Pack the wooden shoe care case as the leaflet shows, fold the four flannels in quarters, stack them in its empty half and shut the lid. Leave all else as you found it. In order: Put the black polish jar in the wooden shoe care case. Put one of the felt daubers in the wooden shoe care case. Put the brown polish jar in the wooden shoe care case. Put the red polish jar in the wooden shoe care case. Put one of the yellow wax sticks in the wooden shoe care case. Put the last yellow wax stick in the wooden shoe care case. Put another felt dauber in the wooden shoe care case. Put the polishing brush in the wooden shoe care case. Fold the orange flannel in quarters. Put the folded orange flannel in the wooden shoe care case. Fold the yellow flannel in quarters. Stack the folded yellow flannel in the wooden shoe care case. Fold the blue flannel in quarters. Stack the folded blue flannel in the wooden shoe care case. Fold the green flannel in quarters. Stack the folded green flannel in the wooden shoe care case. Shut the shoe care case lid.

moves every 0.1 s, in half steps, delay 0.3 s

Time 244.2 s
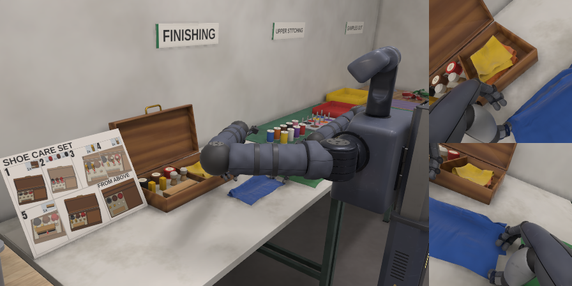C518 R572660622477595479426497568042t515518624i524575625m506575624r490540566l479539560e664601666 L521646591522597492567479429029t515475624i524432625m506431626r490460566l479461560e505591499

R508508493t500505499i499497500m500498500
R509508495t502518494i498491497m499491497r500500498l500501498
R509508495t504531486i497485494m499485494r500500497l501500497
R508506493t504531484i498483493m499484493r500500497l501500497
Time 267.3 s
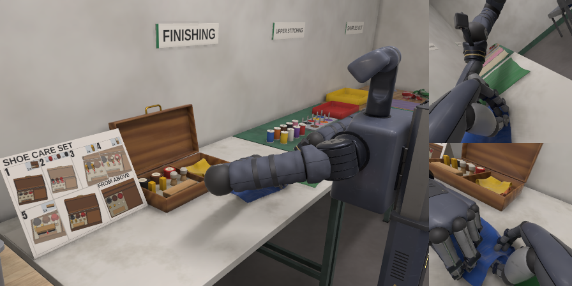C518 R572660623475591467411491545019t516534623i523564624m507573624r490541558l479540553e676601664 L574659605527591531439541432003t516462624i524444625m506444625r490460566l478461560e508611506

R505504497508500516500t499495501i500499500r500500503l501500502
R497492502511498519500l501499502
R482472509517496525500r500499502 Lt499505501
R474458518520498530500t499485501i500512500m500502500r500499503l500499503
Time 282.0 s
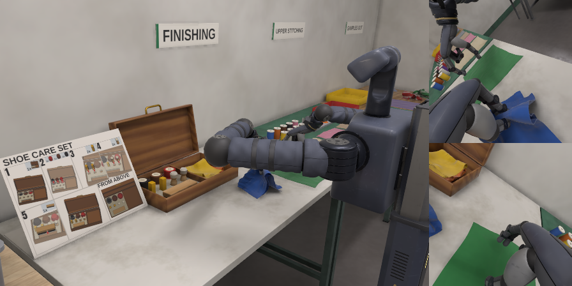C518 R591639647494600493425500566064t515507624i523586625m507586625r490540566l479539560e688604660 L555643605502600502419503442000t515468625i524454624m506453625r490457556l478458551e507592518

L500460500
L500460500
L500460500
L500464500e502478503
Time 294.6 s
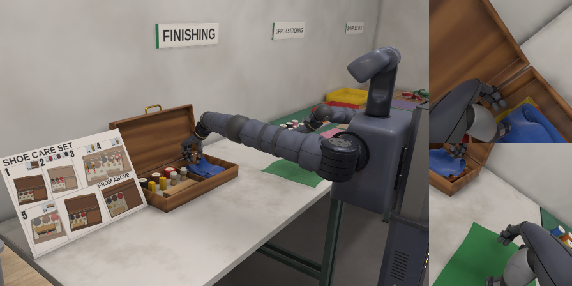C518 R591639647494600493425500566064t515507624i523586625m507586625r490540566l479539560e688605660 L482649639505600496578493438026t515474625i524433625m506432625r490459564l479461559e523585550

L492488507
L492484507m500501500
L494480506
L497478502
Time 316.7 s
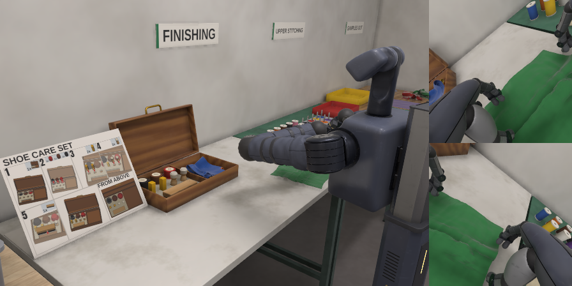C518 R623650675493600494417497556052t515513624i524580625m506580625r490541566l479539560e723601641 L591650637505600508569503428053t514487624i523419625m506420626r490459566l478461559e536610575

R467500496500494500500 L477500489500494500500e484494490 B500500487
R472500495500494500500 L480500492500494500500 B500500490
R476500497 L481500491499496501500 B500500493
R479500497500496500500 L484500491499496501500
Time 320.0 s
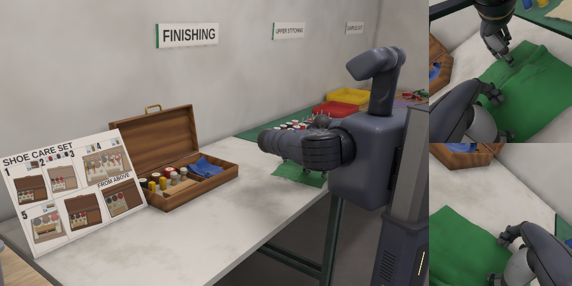C518 R596658667496600492410500544052t515513624i524580625m506580625r490541566l479539560e699619649 L614657633505600507579500438053t515487624i523419625m506420626r490459566l478461559e555608590

hold
R500500500
R500504500 L501504499
R499508499 L500508500
R499508499 L500506500
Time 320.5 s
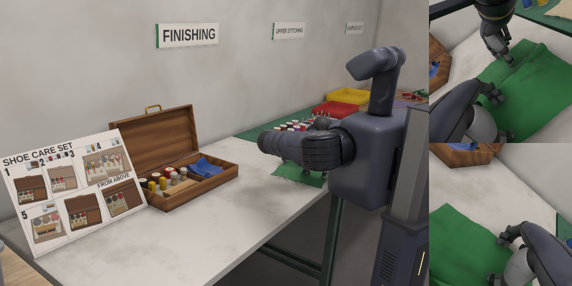C518 R596659667496600492410500544052t515513624i524580625m506580625r490541566l479539560e699619649 L614659633505600507579500438053t515487624i523419625m506420626r490459566l478461559e555609589

R500506500 L500504500
R500504500
R501506499 L500504500
hold
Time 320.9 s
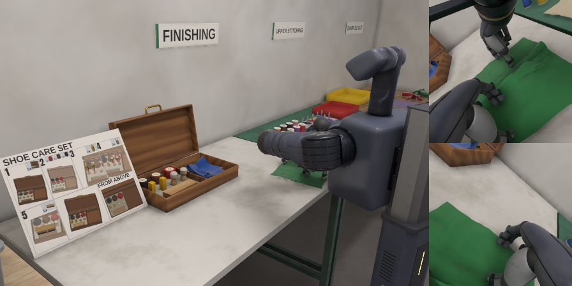C518 R596660667496600492410500544052t515513624i524580625m506580625r490541566l479539560e699620648 L614660633505600507579500438053t515487624i523419625m506420626r490459566l478461559e555609589

L500504500m500499500
R500506500m500501501
R500508500 L500506500
hold
L500504500
hold
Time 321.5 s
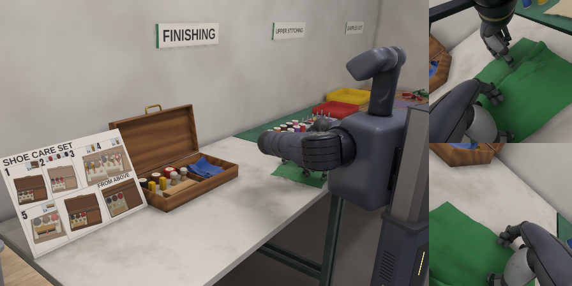C518 R596660667495600493410499544052t515513624i524580625m506580625r490541566l479539560e699620648 L614660633505600507579501438053t515487624i523419625m506419625r490459566l478461559e555609589

Lt501500501
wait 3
R499508501m500502501 Lt501501500m499500501
R496508502
R493508505
R492508506
R490508508m501504502
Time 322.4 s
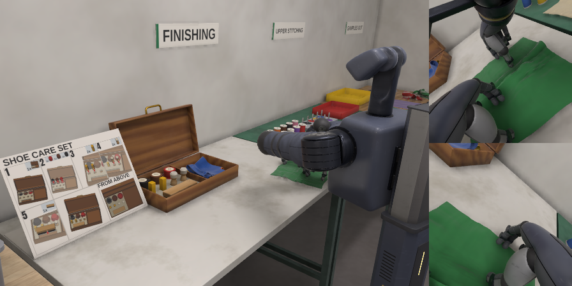C518 R595660667495600493410499544052t515513624i524580625m506579625r490541566l479539560e699620648 L614660633505600507579500438052t515487625i523419625m506419625r490459566l478461559e555609589

R489508506 L500504500
R489508506 Lm500500501
R492508506 Lt500501499
R492508506m499505501
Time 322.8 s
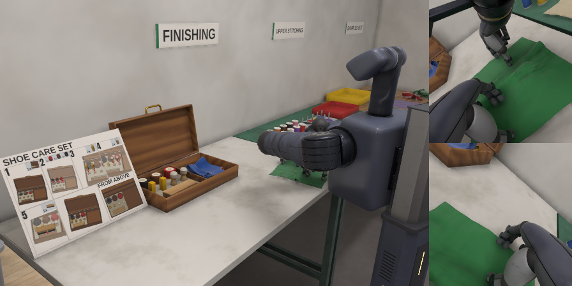C518 R594660668495600493410499544052t515513624i524580625m507579625r490541566l479539560e697620649 L614660633505600507579501438053t515487625i523419625m506419625r490459566l478461559e555609589

R492508506 Lt500500499
R490508507m499506501
R490508507 Lt500499501
R492508506 Lm500501500
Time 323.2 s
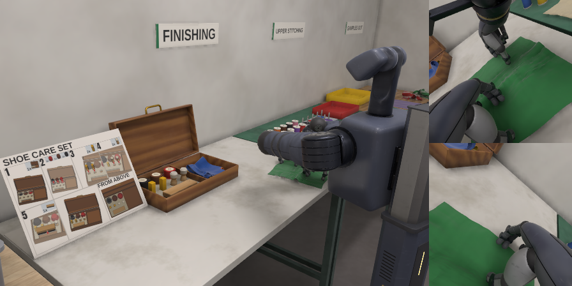C518 R592660669495600493410499544052t515513624i524580625m507580625r490541566l479539560e695620649 L614660633505600507579501438053t515488624i523419625m506419626r490459566l478461559e555609589

R492508506
R490510505
R492510506
R493508505m500503502
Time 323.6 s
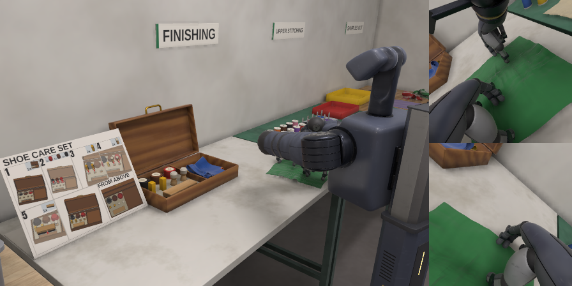C518 R590660670495600493410499544053t515513624i524580625m506581625r490541566l479539560e693621650 L614660633505600507579501438053t515487625i523419625m506419626r490459566l478461559e556609589

Lm501500500
Lt499501499
R499510501
L499504501
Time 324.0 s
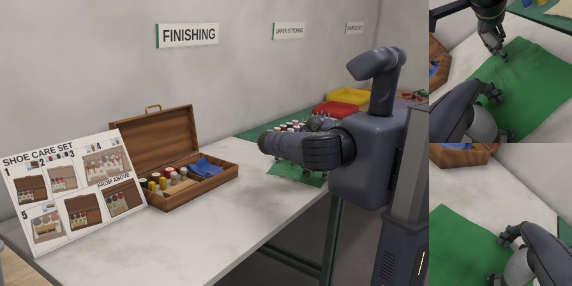C518 R588660671495600493410499544052t515513624i524580625m506580625r490541566l479539560e691621650 L614660633505600507579501438052t515487625i523419625m506419625r490459566l478461559e555609589

Rm500505501 Lm500501500
R500504500t500501500i500499500m500502500 L499500501t500496500i500501500m499502500
R500496500 L499492501t501492500i500504500m499504500r500500498l501500498
R504484504 L496480499t501490499i500505499m499505499r500500497
R510470509499500499500 L493470493t500502500i501500500m500499500r500500501l500500501
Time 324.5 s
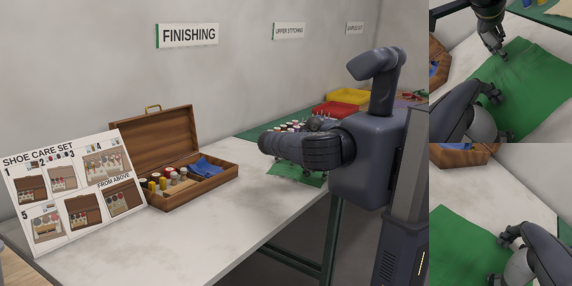C518 R588660671495600493410499544052t515513624i524580625m506579625r490541566l479539560e691621650 L614660633505600507579501438053t515487624i523419625m507419625r490459566l478461559e555609589

R519468515499502499500m500499500 L485470486i500498500r500500502
R521478516 L481480485
hold
Rm500499500 L497500497
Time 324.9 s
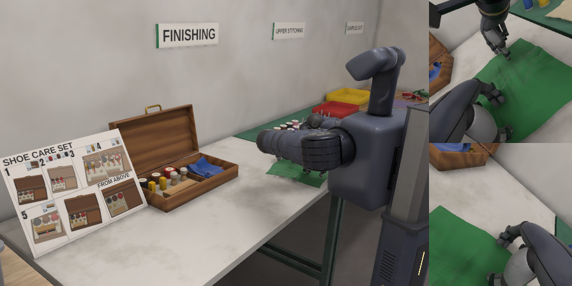C518 R590656673496600492410500544052t515514624i524579625m506581625r490541566l479539560e691619651 L613656632505600507579500438045t515482624i524422625m506422625r490459565l479461559e554608589

hold
R501498501 L499498499
R509494505500502500500 L493496493
R518492513 L484494488
R526488519500504500500 L477492481500498500500
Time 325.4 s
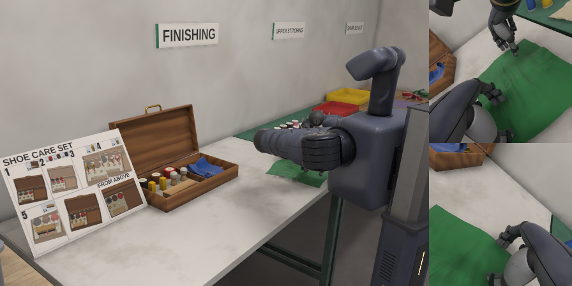C518 R592654674496600492411500545051t515514624i524579625m506580625r490541566l479539560e693617651 L611654630505600507579500438050t515486624i523421625m506420625r490459566l478461560e552607588

R532486521 L471488479
R539486514500504500500 L467488480500498500500e464476489
R541490505500504500500 L463490487e463458490
R544494494 L462494497e466452490
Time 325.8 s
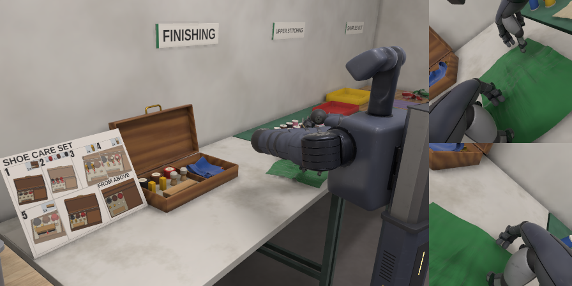C518 R595653677496600492411500546051t515514624i524579625m506580625r490541566l479539560e696616651 L608653628505600507579500439050t515486624i523421625m506420625r490459566l478461560e548607587

R542498484 L462498506e467454489
R540500480 L462500512e474452490
R539502478 L462500514e475458488
R535500480 L467500516e477478487
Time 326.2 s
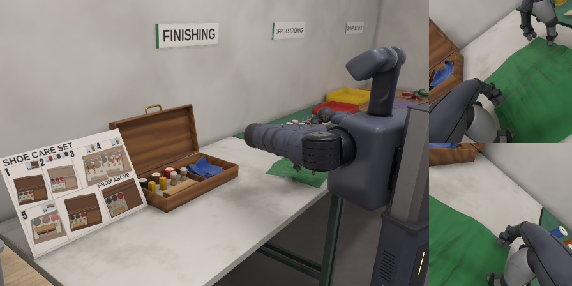C518 R604651678496600492413500549051t515514624i524579625m506580625r490541566l479539560e703614649 L600651625505600507580500439050t515486624i523421625m506420625r490459566l478461560e541600585

R529500483 L472500513e481492488
R522502488 L479500508
R515502492 L486500506
hold
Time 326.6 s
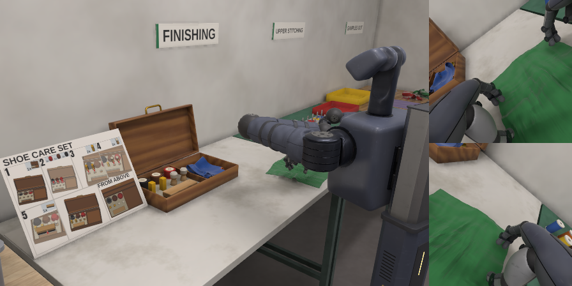C518 R612651674496600492413500549051t515514624i524579625m506580625r490541566l479539560e712611645 L593651628505600507580500439050t515486624i523421625m506420625r490459566l478461560e536592582

hold
hold
R499510504t500505500i500495500m500495500 L503510506500498500500t500494500i500505500m500505500
R498520509 L505520510500496500500
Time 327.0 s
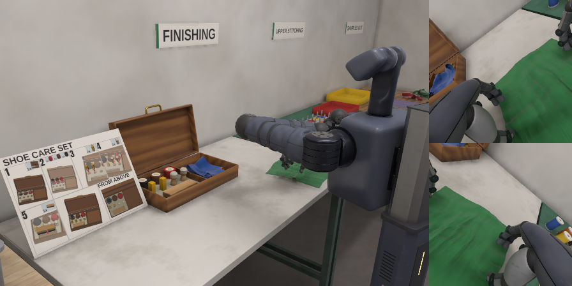C518 R615651672496600492413500549051t515514624i524579625m506580625r490541566l479539560e716610644 L590651630505600507580500439050t515486624i523421625m506420625r490459566l478461560e533592581

R498526509t500505500i500495500m500495500 L506524511i500505500m500505500
R497526506501500499500t500504500i500496500m500496500 L505524507500498500500t500496500i500504500m500504500
R497524503t500504500m500497500 L503526503t500497500i500502500m500502500l501500499
R499522501 L500526500t501486498i500507499m500506498r500500498l501500498
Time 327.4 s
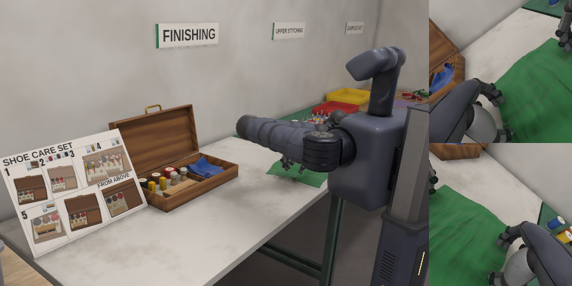C518 R615653673496600492413500548044t515517624i524576625m506576625r490541566l479539560e715611644 L590653631505600507580500441043t515482624i523424625m506424625r490459566l478461560e535593582

R500516500t500511498i499494499m500494498r500500498l500500498 L500516500t500499500i500501500m500501500r500501500l501500500
Rt500502500i500498500m500498500r500499500l500499500 Lt501490498i500506499m500506499r500500499l500500499
Rt499499500i500501500m500501500 Lt499506501i500498500m500498501r500500501l500500501
hold
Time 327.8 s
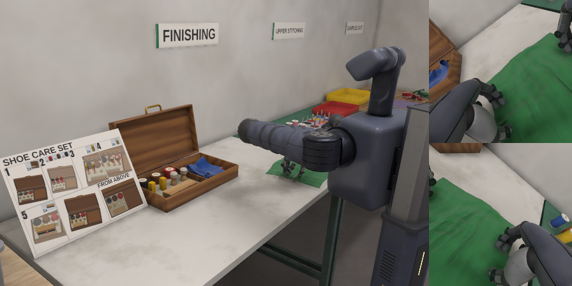C518 R615658674497600493412501548035t516521624i524572625m506572625r490541566l479539560e715613644 L591658632505600507581500441032t515476624i523429625m506428625r490459565l479461559e536597582

Li500496501m500497501
hold
R500504500 L500504500
R501508499 L500508500
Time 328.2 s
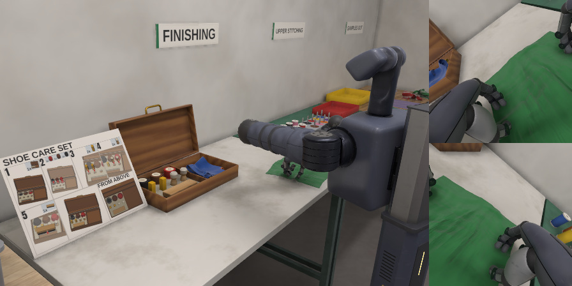C518 R615659674496600493413501548032t515523624i524571625m506571625r490540566l478538560e715613644 L591659632505600507581500441030t515475624i524430625m506429625r490460566l479461559e536597582

R500510497 L500508500
R500506500 L500506500
R500506500
R500506500 L500506500499500499500
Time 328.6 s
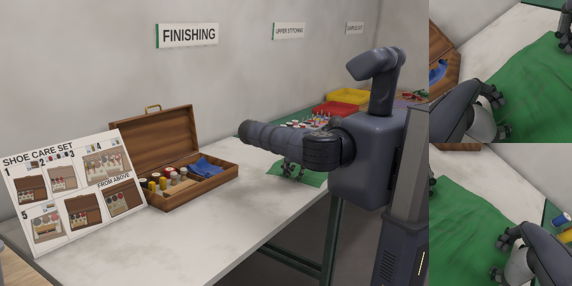C518 R615660674496600493413500548034t515523624i524572625m506572625r490540566l478538560e715613643 L591660632505600507581500441034t514478624i524428626m506429625r490460566l479461560e536598582

hold
R500508500m500501501 Lt501500500m500499501
Rt501499500
Rm500501502
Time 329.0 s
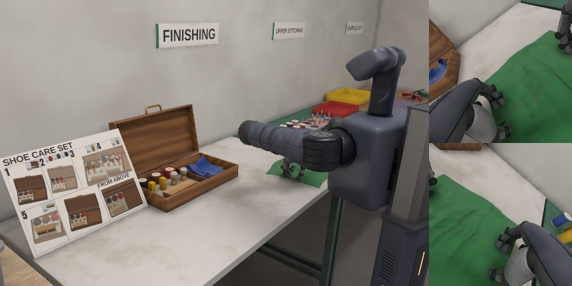C518 R615660674496600493413500548034t515523624i524572625m506571624r490540566l478538560e715614643 L591660632505600507581500441034t514478624i524428626m506429625r490460566l479461560e536598582

Rt501500501 L501508499
R501506499
Rm501502502
Rm501502501
Rm501502501 Lm500499502
Rm500503501 Lt500501501
Rt500506499i500496500m500496500 Lt500497501i500505500m500503501
Rm500495500 Lt500495500m500505500
Rt500506500i500496500 L500508500t500494500i500506500
R500508500t500504500i500496500m500495500 L500506500t500493499i500506500m500505500
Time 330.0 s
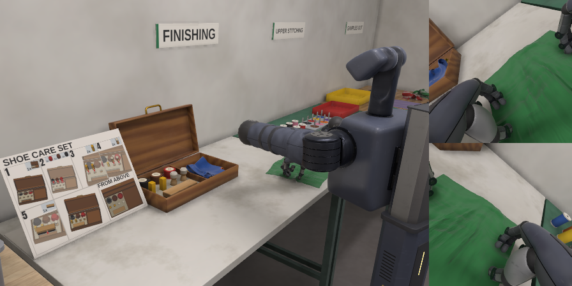C518 R615660674496600493413500549033t515523625i524571625m507571625r490540566l478538560e715614643 L591660632505600507581500441034t515478625i524428626m506429625r490460566l479461560e536598582

R500508500t500503500i500496500m500496500 Li500506500m500504501
Rt500504500i500495500m500496500 Lt500495500i500506500m500504501
Rt500504500i500495500m500496501 L500508500i500506500m500504501
Rt500504500i500495500m500496501 Lt500496500i500506499m500504500
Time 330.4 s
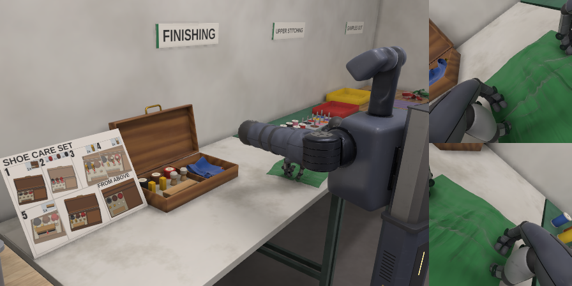C518 R615660674496600493413500548021t515529624i524566625m507564625r490540566l478538560e715614643 L591660632505600507581500441021t515472624i524436626m506435625r490460566l479461560e536598582

Rt500505500i500495500m500496501 Lt500495500i500506500m500504501
Rt499505500i500495500m500496500 L500506500t500495500i500505500m500504501
Rt499505500i500495500m500496500 Lt500495500i500505500m500504501
Rt500505500i500495500m500496501 Lt500494499i500506499m500505500
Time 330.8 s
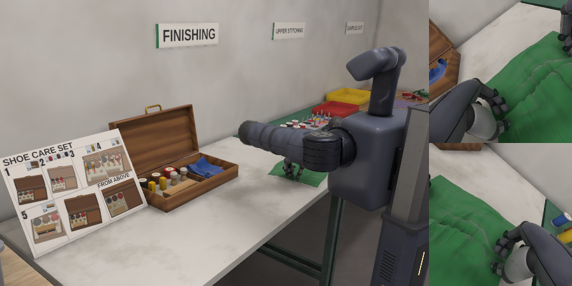C518 R615660674496600493413500548011t516533624i524560625m507558625r490540566l478538560e715614643 L591660632505600507581500441010t515468625i524444625m506441625r490460566l479461560e536598582

Rt500505500i500495500m500496501 Lt500493499i500506499m500505500
Rt500506500i500494500m500496501 Lt500493499m500505500
Rt500507499i500494499m500495500 Lt500497499m500505500
Rt500505498i499497499m500499499 Lt500496499i499502500
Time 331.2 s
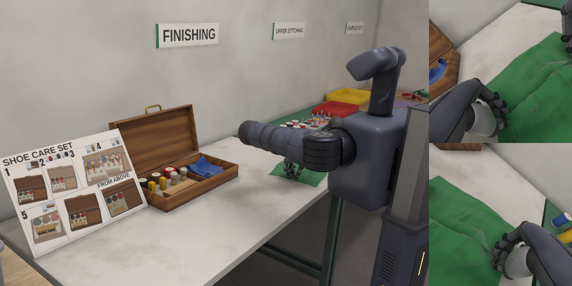C518 R615660674496600493413500548001t515538625i524554626m507553625r490540566l478538560e715614643 L591660632505600507581500441002t515465625i524449626m506446625r490460566l479461560e536598582

Rt501520493i497491497m499492496r500501499l501501499 Lt501481494i497509497m499507496r500500499l500500499
Rt503533485i495485494m498486492r500500497l501500497 Lt503467486i495514493m499512492r500500497l500500497
Rt505542478i494480490m497481489l501500497 Lt505458478i493519491m498516489l501500497
Rr500500497l501500497 Lr500500497
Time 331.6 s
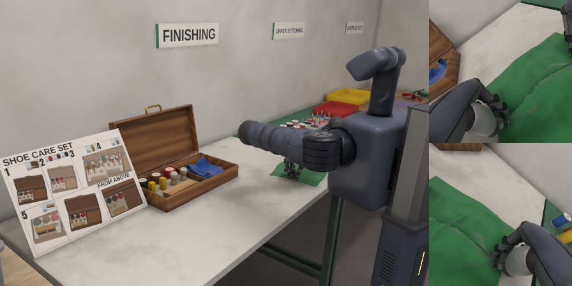C518 R614660674496600493412500548000t515538625i524551626m507551625r490540566l478538560e715614643 L591660632505600507581500441000t515465625i524451625m506451626r490460566l479461560e536598582

Rr500500497l501500497 Li496519491r500500497l501499497
Rt505540478
Ri494482491r499500497l500500498 Lr500500497l500500498
Rr499500497l500500498 Lr500500497l500500498
